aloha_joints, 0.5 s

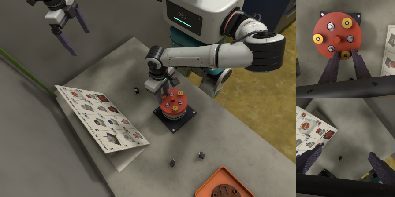R joints 127 22 -105 50 -63 111 -97, 541 -226 362, 0 0 -100, -82 -58 0, 128. L joints 127 31 -121 109 -62 73 163, 417 134 151, 0 0 -100, 99 15 0, 33. Torso joints 368. Base. Camera 654 481 866, -22 -47 -86, -74 65 -16
[2.219, 0.547, -2.107, 1.896, -1.091, 1.269, 2.843, 0.26, 2.213, 0.389, -1.840, 0.874, -1.100, 1.940, -1.692, 1.00, 0.368, 0.000, 0.000, 0.000]

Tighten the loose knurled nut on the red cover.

[2.181, 0.567, -2.060, 1.896, -1.121, 1.302, 2.554, 0.00, 2.213, 0.389, -1.840, 0.874, -1.100, 1.940, -1.692, 1.00, 0.368, 0.000, 0.000, 0.000]
